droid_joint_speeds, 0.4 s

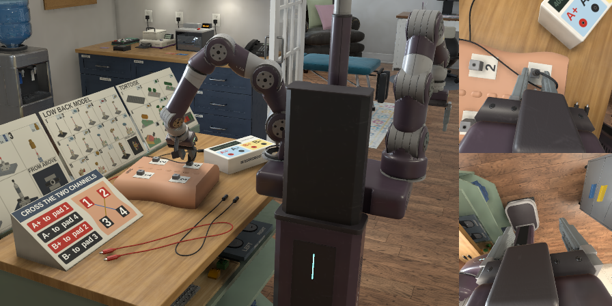R joints 8 0 4 121 0 55 -8, 344 -227 1054, 0 0 -100, 0 -100 0, 94. L joints 105 21 28 102 -129 -48 39, 94 551 913, 58 7 -81, 10 -99 -1, 30. Torso joints 665. Base. Camera -1510 -311 1600, 86 37 -35, 40 -92 0

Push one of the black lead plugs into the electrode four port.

[0.00, 0.00, 0.00, 0.00, 0.00, 0.00, 0.00, 0.00, 0.15, -0.04, -0.08, 0.01, -0.19, -0.10, 0.07, 0.68, 0.000, 0.000, 0.000, 0.000]
